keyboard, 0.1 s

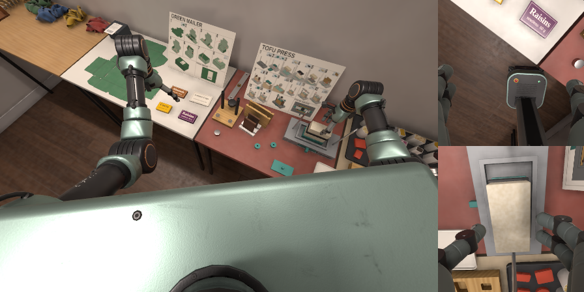R 502 684 396, 0 100 0, 46 0 89, 58, tips 0 -38 145, 12 37 147, -12 37 147. L -253 567 451, 0 100 0, 99 0 11, 126, tips 0 75 145, 12 -74 147, -12 -74 147. Base. Camera 832, 0 92 39, 100 0 0

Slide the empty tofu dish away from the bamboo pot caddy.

R> r1
